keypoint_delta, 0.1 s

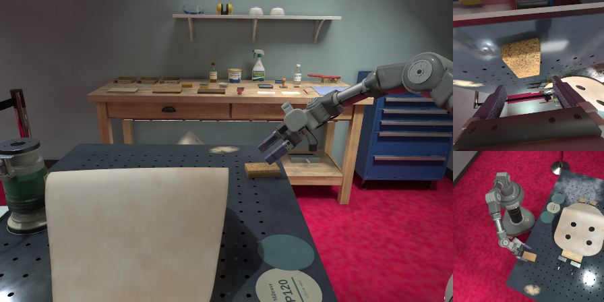R 137 411 1031, -75 65 -10, 13 0 -99, 94. Camera 1366, 0 36 93, 100 -1 0

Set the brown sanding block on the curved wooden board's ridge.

R489535498501501501501501501
